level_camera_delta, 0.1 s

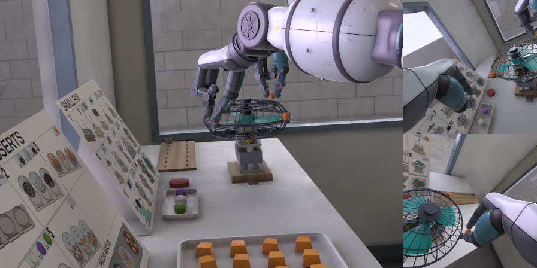R 176 182 1427, -1 100 1, -74 -1 67, 1, tips 21 42 153, 24 72 155, 9 54 86. L 14 179 1119, -23 94 27, 59 35 -73, 0, tips 21 -44 153, 24 -72 155, 8 -54 93. Base. Camera 386, -1 20 98, 100 5 0

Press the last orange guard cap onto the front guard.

R501511499500500499499t501505499i501495499m500500500 L499501501t500500500 B500500500
